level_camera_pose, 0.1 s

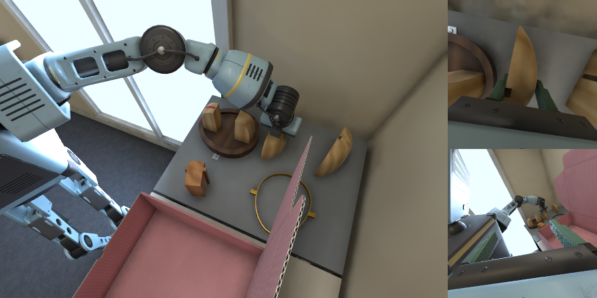R -550 273 -108, 64 7 77, 74 21 -64, 110. L 144 675 445, 12 97 21, 88 0 -48, 52. Base. Camera 1596, -6 86 50, 100 6 0
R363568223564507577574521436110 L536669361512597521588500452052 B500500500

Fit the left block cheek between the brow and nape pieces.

R363568223564508577574521436110 L536666361512597521588500452042
